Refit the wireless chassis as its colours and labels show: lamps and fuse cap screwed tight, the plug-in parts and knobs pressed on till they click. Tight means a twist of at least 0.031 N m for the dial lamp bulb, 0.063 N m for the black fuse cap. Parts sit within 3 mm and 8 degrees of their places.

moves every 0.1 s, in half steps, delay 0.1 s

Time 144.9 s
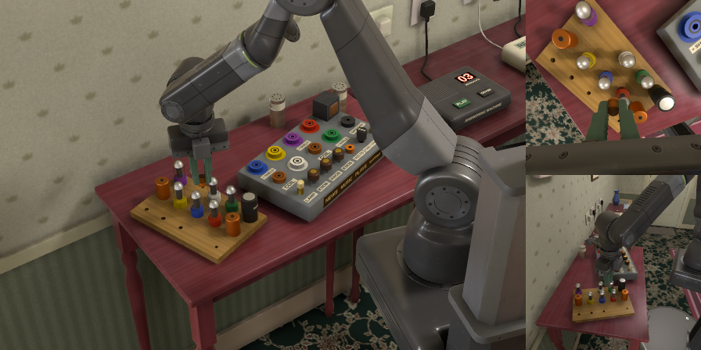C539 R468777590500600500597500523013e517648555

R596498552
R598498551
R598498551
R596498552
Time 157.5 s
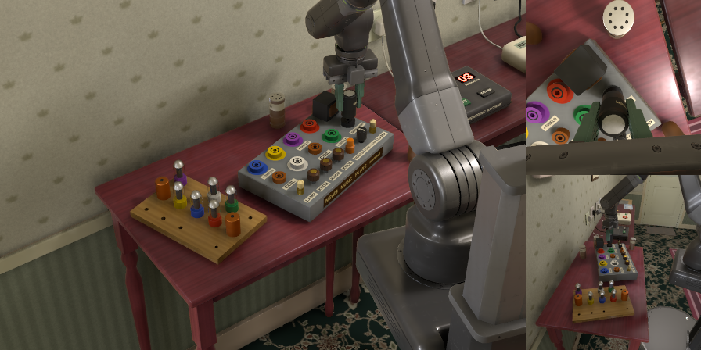C539 R541783657500600500596500526032e548653597

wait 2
R500500497
R500504497
R500508497
R499510499
R500510500
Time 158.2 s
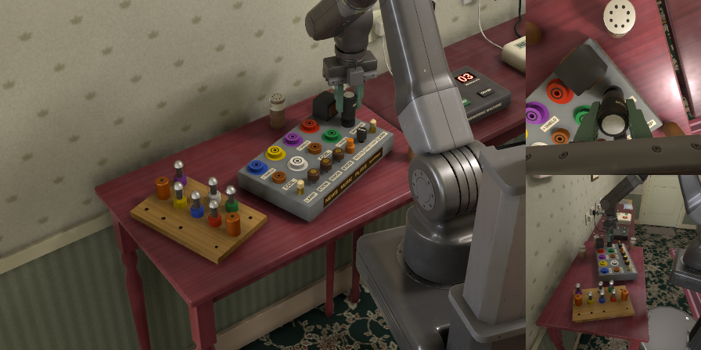C539 R541785656500600500596500526032e548654598

R501510499
R501510499
R500510497
R500512497
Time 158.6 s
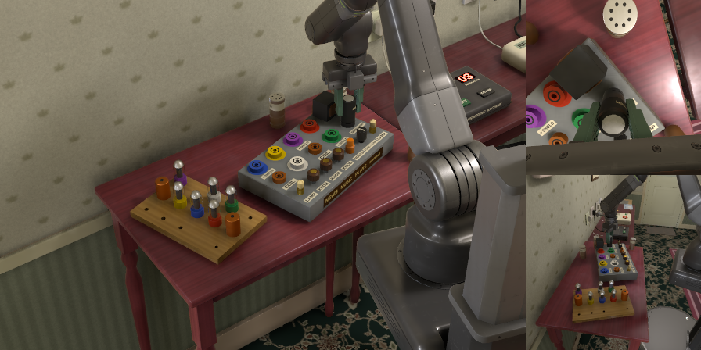C539 R541787656500600500596500527032e547655599

R500518497
R500522497
R501528499
R501532499
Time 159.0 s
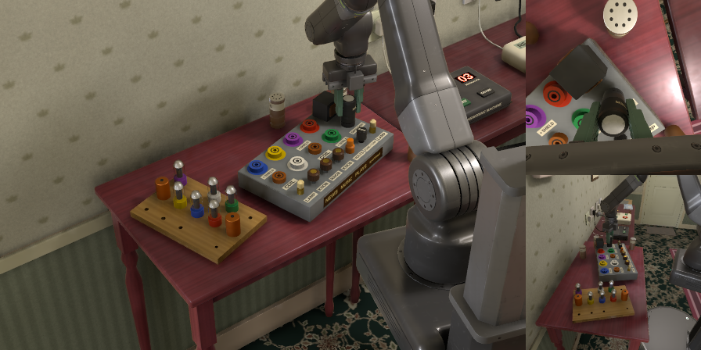C539 R541787656500600500596500527032e547655600

R500536497
R500500500
hold
hold
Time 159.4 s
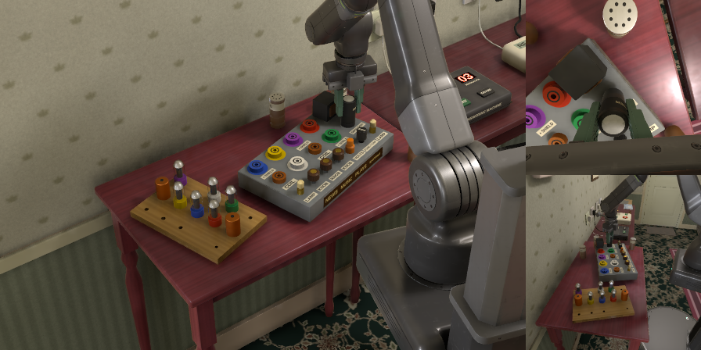C539 R541787656500600500596500527032e548655599

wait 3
R500498497
hold
hold
R500498497500500500511
hold
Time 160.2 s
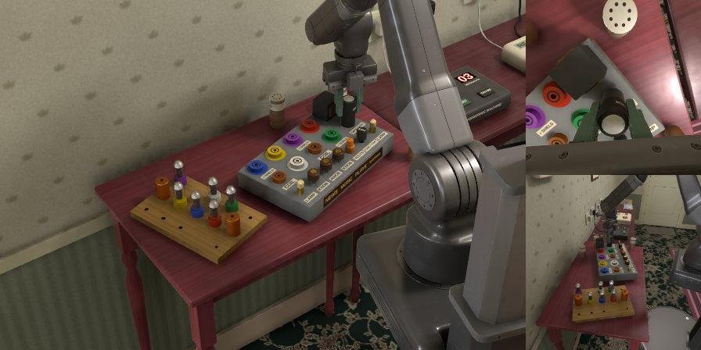C539 R541787656500600500596500527032e547655599

hold
hold
hold
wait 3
R501484499
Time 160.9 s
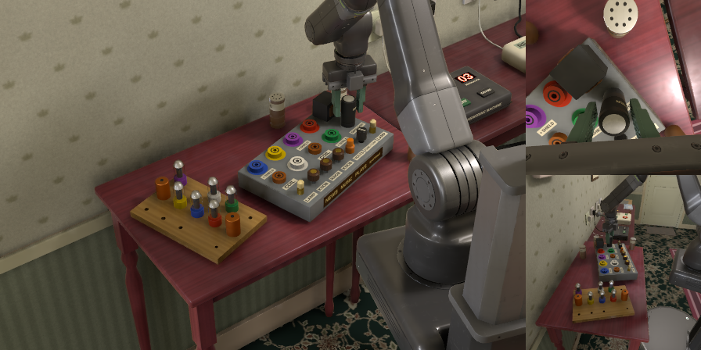C539 R541787656500600500596500527043e547655599

R501466499
R500446497
R494434492500500500495
R472440474
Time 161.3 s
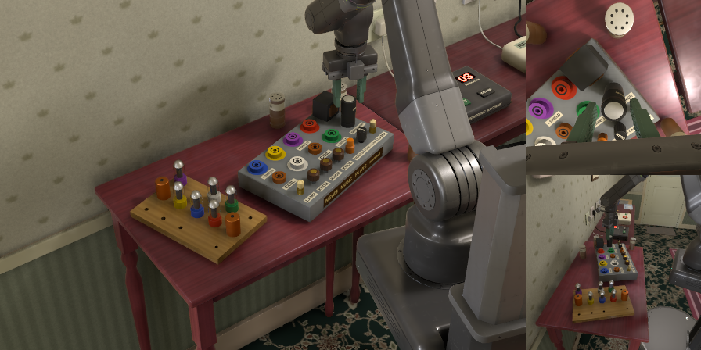C539 R541776656500600500596500527043e550650593

R450458453
R434478435
R427492429
R424502426
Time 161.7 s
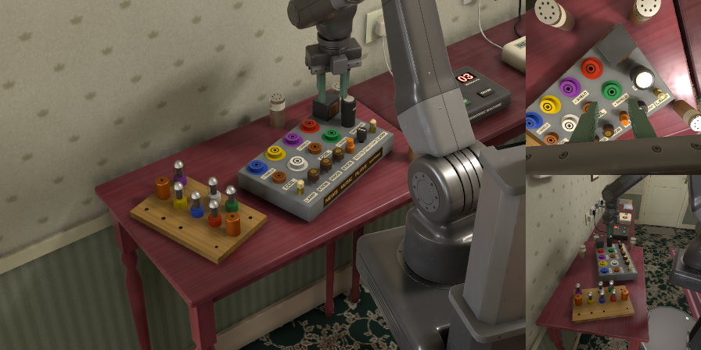C539 R527770643500600501596500527038e546644582

R424506426499498501500
R426510424
R426512424
R424512426
